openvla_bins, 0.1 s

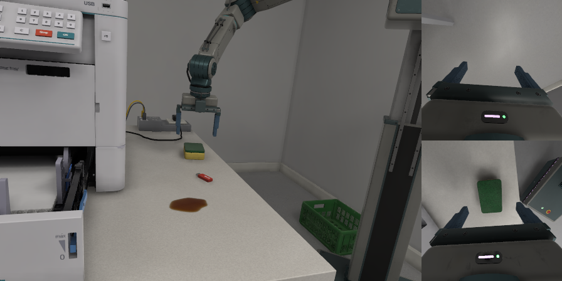R -47 -30 995, -10 93 35, 99 5 15, 110. L 514 143 205, -9 96 25, 88 19 -43, 110. Camera 315, 9 -96 -25

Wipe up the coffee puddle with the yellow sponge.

127 138 133 128 128 128 225 128 128 128 128 128 128 255
